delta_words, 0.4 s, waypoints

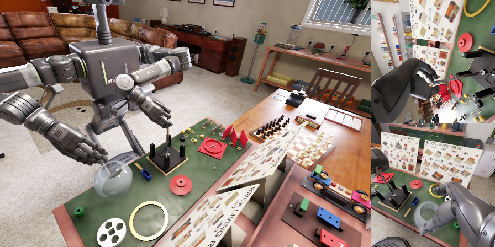R -286 436 434, 34 84 42, 78 0 -63, 96, tips 15 -12 123, 21 106 124, 4 106 125, -13 107 122, -28 104 102. L -52 439 596, 58 71 40, -56 0 83, 15, tips 15 -32 124, 24 -62 125, 7 -62 125, -10 -40 66, -21 -40 59. Base. Camera 680, 4 59 80, 100 -7 0

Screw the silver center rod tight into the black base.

R up 1 away 1 tipaway 0t500500500i500500500m500500500r500500500l500500500 L near 2 ccw 12 close 1t500500500i500500500m500500500r500500500l500500499
